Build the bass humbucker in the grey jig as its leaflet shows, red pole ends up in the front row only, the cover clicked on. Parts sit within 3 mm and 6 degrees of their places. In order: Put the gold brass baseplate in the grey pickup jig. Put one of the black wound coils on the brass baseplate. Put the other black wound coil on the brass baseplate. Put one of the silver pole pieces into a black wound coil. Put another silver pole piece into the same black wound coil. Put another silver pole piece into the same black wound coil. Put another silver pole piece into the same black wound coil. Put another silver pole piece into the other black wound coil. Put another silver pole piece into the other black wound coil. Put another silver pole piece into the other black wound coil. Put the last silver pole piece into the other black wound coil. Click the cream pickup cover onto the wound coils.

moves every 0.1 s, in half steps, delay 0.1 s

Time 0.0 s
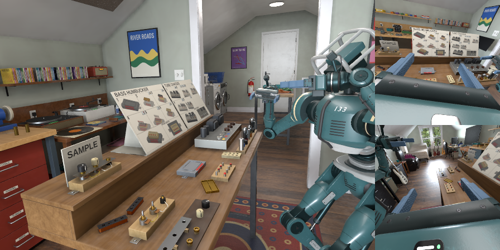C513 R593542558452513413413487547110e633605631 L586518469419507558558512581110e653569391

hold
R500496500 L500496500
R500486500e500486500 L500486500e500486500
R500472500e500472498 L500472500e502470500
R500458500e500458500 L500458500e500458500
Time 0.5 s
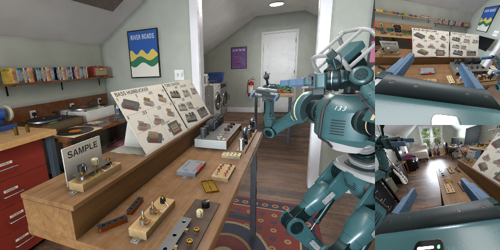C513 R593539558452513413413487547110e632601631 L586515469419507558558512581110e653566391

R500450500e497448506 L500450500e496452501
R500450500e497448506 L500450500e493454503
R500452500e497452504 L500452500e496456501
R500456500e500456500 L500456500e500456500
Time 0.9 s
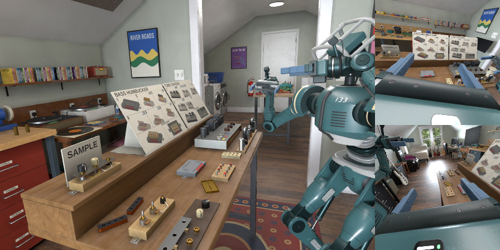C513 R593528558452513413412487547110e632590632 L586504469419507558558512581110e652556391

R500458500e500460498 L500458500e502456498
R500458500e500458500 L500458500e500458500
R500458500e500458500 L500460500e500460500
R500460500e500460498 L500460500e500460500
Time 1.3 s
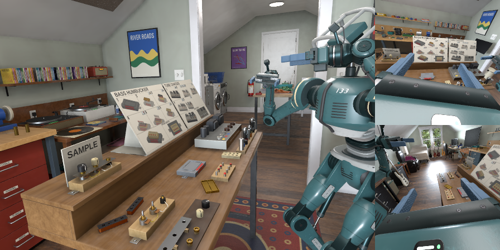C513 R593519558452513413412487547110e632581632 L586495469419507558558512581110e652547391

R500460500e500460498 L500458500e502458500
R500458500e500458500 L500458500e500458500
R500462500e503464496 L500464500e504462499
R500474500e506478491 L500476500e509470497
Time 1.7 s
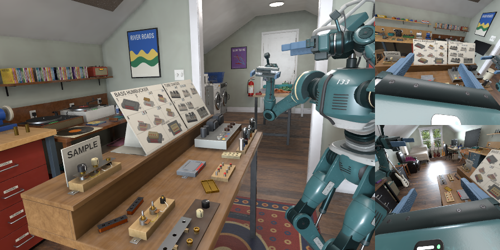C513 R593510558452513413412487547110e632573632 L586486469419507558558512581110e652538391

L500488500
hold
L500500500
hold
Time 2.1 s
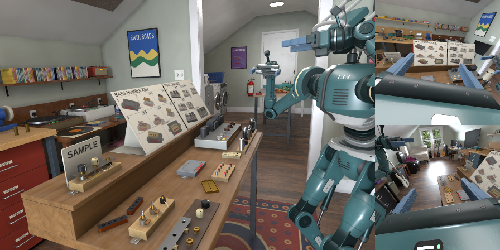C513 R593509558452513413413487547110e632572631 L586485469419507558558512581110e653536391

hold
hold
B502502497
B505507491
B510512483
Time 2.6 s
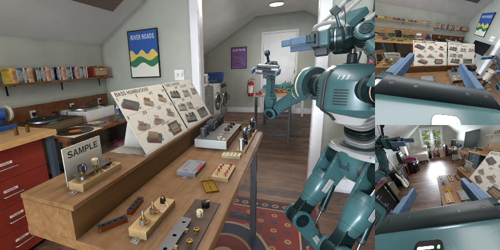C513 R593509558451513414413487548110e633572630 L585485469419507559559512580110e651536390

B514516477
B518520471
B521524465
B524528460
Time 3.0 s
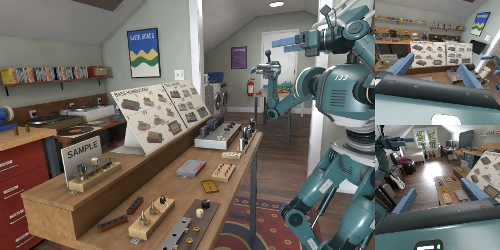C513 R591509556444513418417487555110e637572625 L576485468424507565565512575110e635536384

B526531456
B529533452
B531534449
B532535447
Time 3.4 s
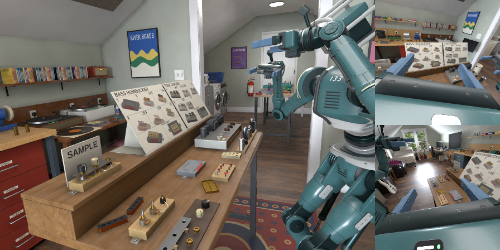C513 R588509553433513427426487566110e642572614 L560485467434507575575512565110e607536376

B532536446
B533537446
B532537447
B531535449
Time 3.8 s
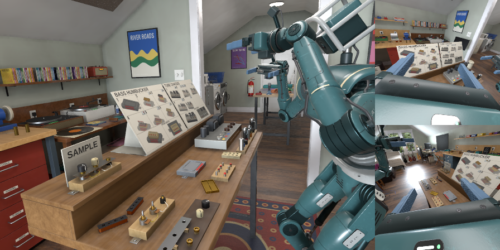C513 R583509550422513438437487577110e647572602 L542485470447507584585512552110e574536372

B530533451
B528531454
B525528458
B521525463
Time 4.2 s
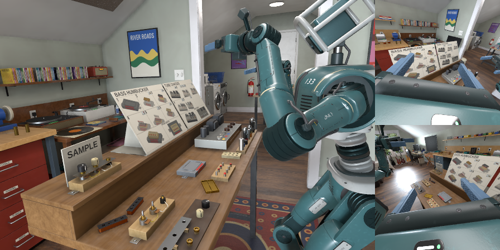C513 R579509548415513450448487585110e649572591 L527485474459507591591512540110e545536374

B518521469
B515518475
B511513481
B507508488
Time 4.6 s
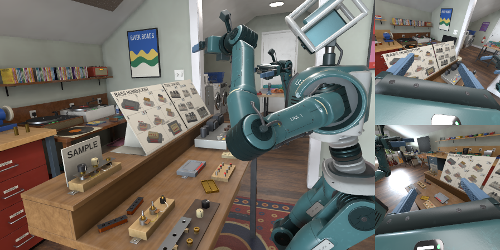C513 R576509547411513457455487588110e650572584 L519485478466507594594512533110e529536376

B503504495
hold
hold
hold
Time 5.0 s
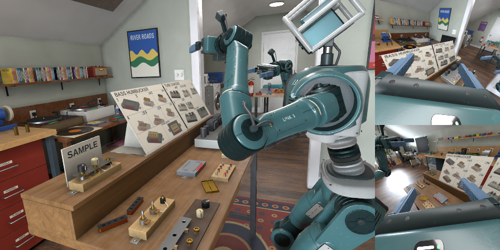C513 R576509547410513457456487589110e650572584 L518485478467507594594512532110e527536376

hold
hold
L499518498496500497460
L499540498492502497460
L498568496487502495460
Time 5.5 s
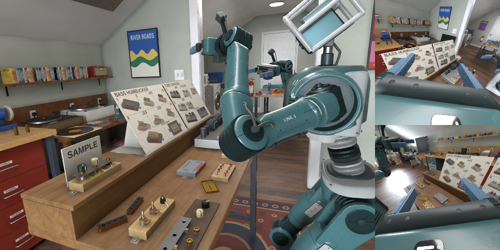C513 R576509547410513457456487589110e650572584 L518489478468510594594511531098e529537375

L497590495482502491500
L497604493480504490500
L498610492478504491500
L498612492478504491500
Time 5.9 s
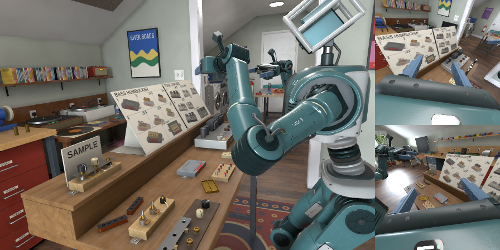C513 R576509547410513457456487589110e650572584 L518510477471525592596509528067e535542367

L498612492478504491500
L497612493478504491500
L497610493476504491500
L498610490476502491500
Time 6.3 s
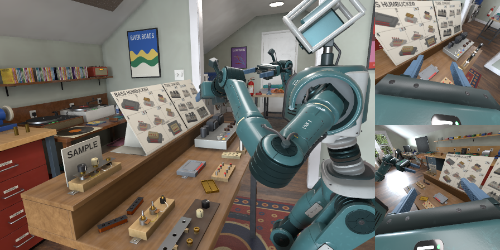C513 R576509547410513457456487589110e650572584 L517534475476542588597507523067e542545361

L498612490476502491500
L498612490478504491500
L498610490478504491500
L498610490476504491500
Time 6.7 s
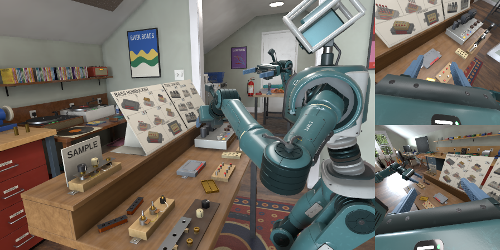C513 R576509547410513457456487589110e650572584 L517557473481557580598504520067e545548359

L498610490476504491500
L498610490476502491500
L499610489477502493500
L499606489477504493500e496524515
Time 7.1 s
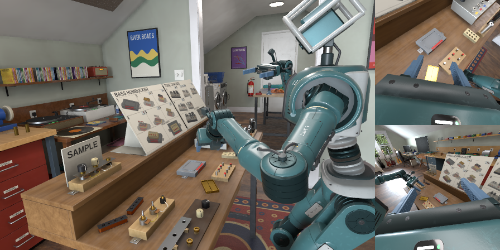C513 R576509547410513457456487589110e650572584 L516581471487570570599502517067e545554362

L497600488477504493500
L498586492482502495500
L499572494489500496500
L500550496495500498500
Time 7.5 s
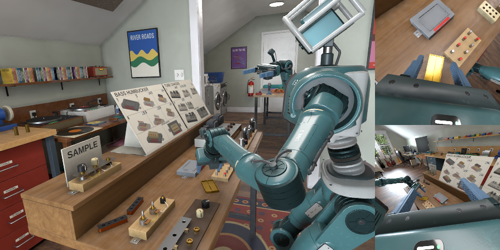C513 R576509547410513457456487589110e650572584 L516599469491579560599500515067e545559365

L499532498
L500516500
L500506500
hold
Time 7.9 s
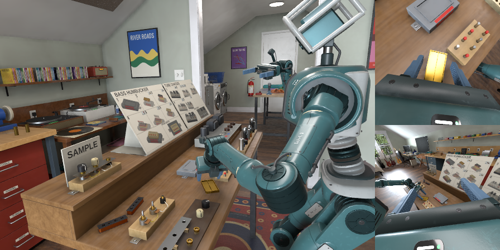C513 R576509547410513457456487589110e650572584 L516604469491580560599500515067e545561365

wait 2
L501512497
L504526494498502501500
L504530494
L501524497
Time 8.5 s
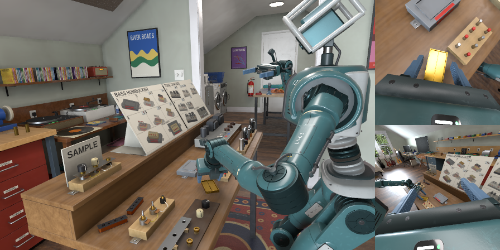C513 R576509547410513457456487589110e650572584 L516607468492580559599500514067e546562365

hold
L500504500
hold
hold
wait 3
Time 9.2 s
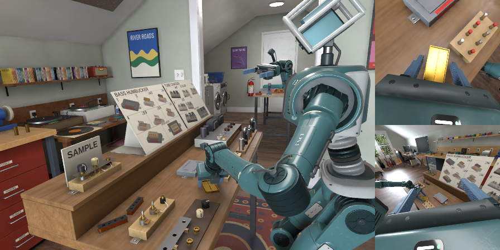C513 R576509547410513457456487589110e650572584 L516610468492580559599500514067e547562365

L500500500500500500473
hold
hold
hold
hold
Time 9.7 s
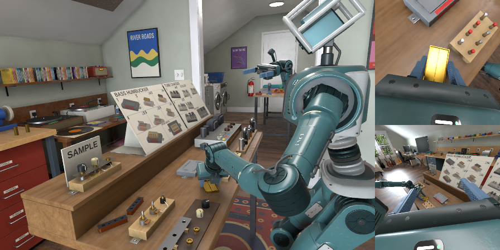C513 R576509547410513457456487589110e650572584 L516610468492580559599500514050e547562365

hold
L498492501
L498474505
L492460521502506499500
L483454548502516499500
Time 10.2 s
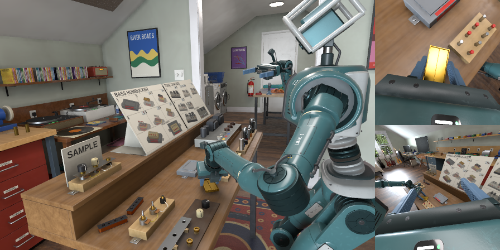C513 R576509547410513457456487589110e650572584 L516606469492580559599500513050e545562366

L473462570501526497500
L469472585503532496500
L468480591502536495500
L468482592503536496500
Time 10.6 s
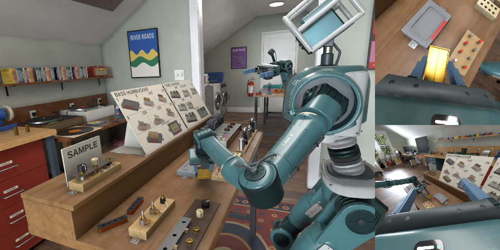C513 R576509547410513457456487589110e650572584 L511599484506579561600498493050e534566385

L468482591503536496500
L469486585503534496500
L472492577501528497500
L476506562499522498500
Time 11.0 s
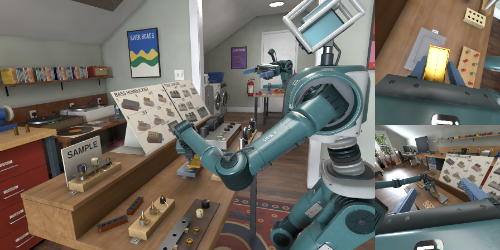C513 R576509547410513457456487589110e650572584 L504596503524578558594495467050e526565409

L482518542499514498500
L490524520
L497520508
L498512501
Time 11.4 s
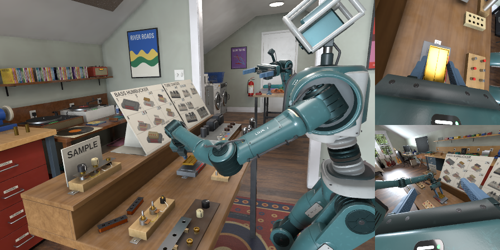C513 R576509547410513457456487589110e650572584 L501600511530578555591493459050e525564418

hold
hold
L500498500
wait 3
L500502500
L502506499502500499500
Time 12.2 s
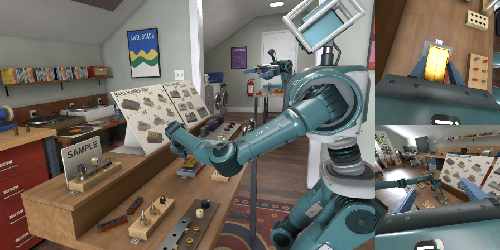C513 R576509547410513457456487589110e650572584 L501600511530578555591494460050e525564418

L502510499
L502510499
L503508501
L501508502
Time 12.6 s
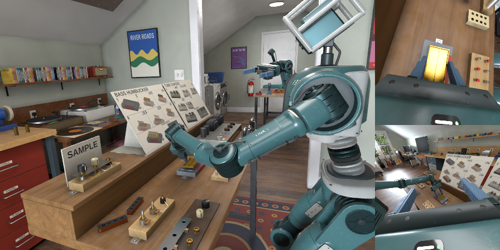C513 R576509547410513457456487589110e650572584 L501602511530577556591493460050e526566418

L499506498
L497504495
hold
L496502500497500504500
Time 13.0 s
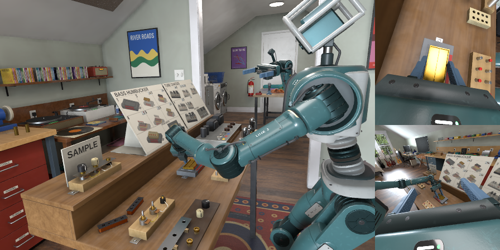C513 R576509547410513457456487589110e650572584 L501603511530577556591493460050e526566417

L496504500496500506500
L498506501499500512500
L502506499502500513500
L502504499
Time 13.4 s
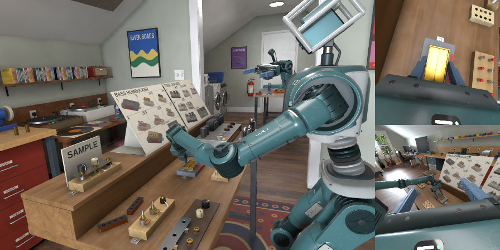C513 R576509547410513457456487589110e650572584 L501604511526580555591499459050e526566416

L502502499
hold
hold
L501502502500500500540
L501502502500500500540
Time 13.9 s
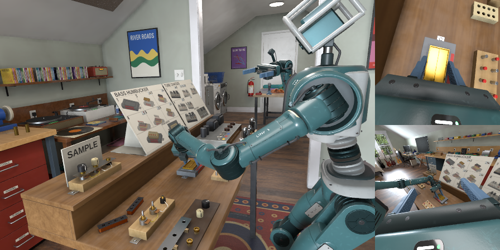C513 R576509547410513457456487589110e650572584 L501605511524580555591500459051e526566416

L500500500500500500540
L500500500500500500534
hold
hold
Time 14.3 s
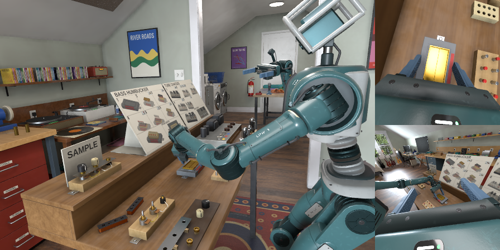C513 R576509547410513457456487589110e650572584 L501605511524580555591501459087e526566416

hold
hold
L499490498
L497472495
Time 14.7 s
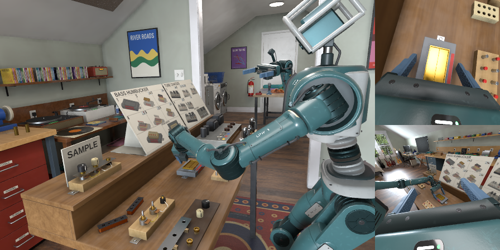C513 R576509547410513457456487589110e650572584 L501605511524580555591500459098e526566416

L484462476500494500500
L466464447500484500500
L450476422498476501500
L444490409498474501500
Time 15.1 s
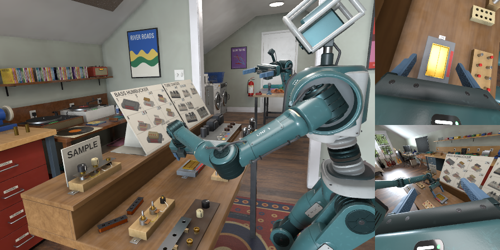C513 R576509547410513457456487589110e650572584 L496598503519580557594501467098e525563407

L442498406497472499500
L440500405497470499500
L439502403497470499500
L439502403498470501500
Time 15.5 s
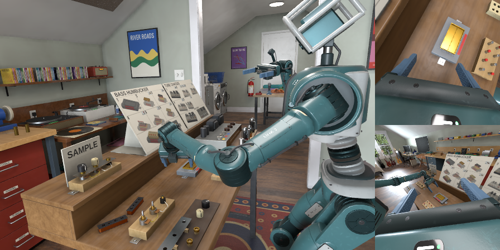C513 R576509547410513457456487589110e650572584 L483597483507581558599500487098e528561392

L439500403498470501500
L440500405496470500500
L440500405496470500500
L441500402497470499500
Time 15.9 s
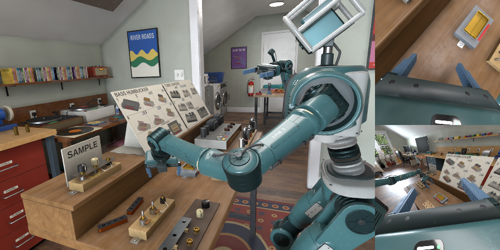C513 R576509547410513457456487589110e650572584 L470597463494582556600500509098e531558382

L441500402497472499500
L441500402497472499500
L439500403497470499500
L441502402497470499500
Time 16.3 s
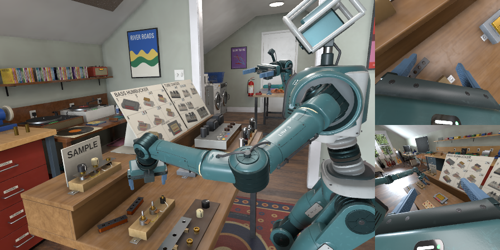C513 R576509547410513457456487589110e650572584 L457597442484583553595500530098e532554377

L441500404497470499500
L442500406497470499500
L446508415498474501500
L455520433498480501500
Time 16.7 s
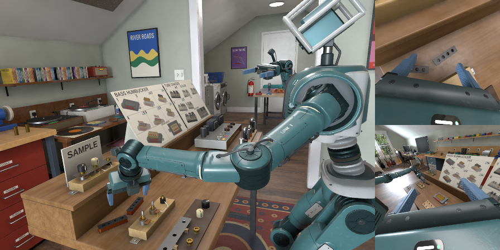C513 R576509547410513457456487589110e650572584 L445597422474584547586499550098e531552376

L465526459497488499500
L476528482
L488522494
L497512499
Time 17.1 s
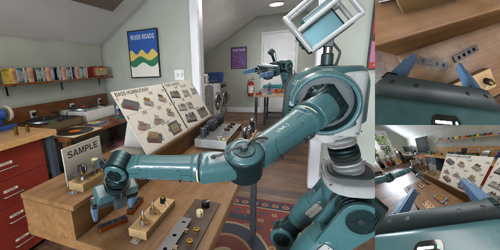C513 R576509547410513457456487589110e650572584 L438603414471585544583499556098e529552381

hold
hold
hold
hold
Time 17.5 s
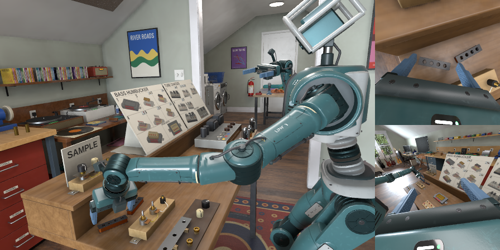C513 R576509547410513457456487589110e650572584 L438603414470585544583500556098e529552381

L496514502
L493526503
L493528503500502500500
L496520500
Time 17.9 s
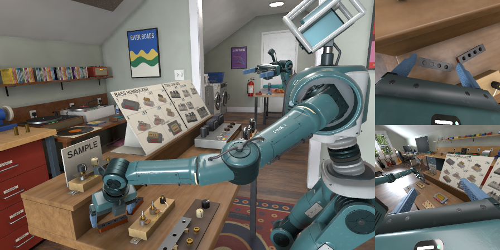C513 R576509547410513457456487589110e650572584 L437608415471585544583500556098e527553384

L500512500
hold
L500500500
hold
hold
